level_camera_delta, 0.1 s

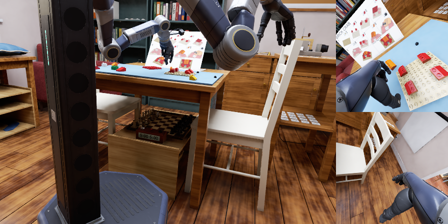R 359 -18 844, 0 100 0, 91 0 42, 96, tips 15 -12 123, 21 106 124, 4 106 125, -13 107 122, -28 104 102. L 11 123 1378, 0 100 0, -29 0 -96, 41, tips 15 -7 120, 15 -82 116, 6 -43 74, -10 -40 66, -21 -39 60. Base. Camera 912, 2 30 96, 100 -5 0

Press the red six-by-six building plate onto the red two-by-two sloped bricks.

R500500500 L473503544500496500488t501489487i501506492m500500500r500500499l500500500 B500500500
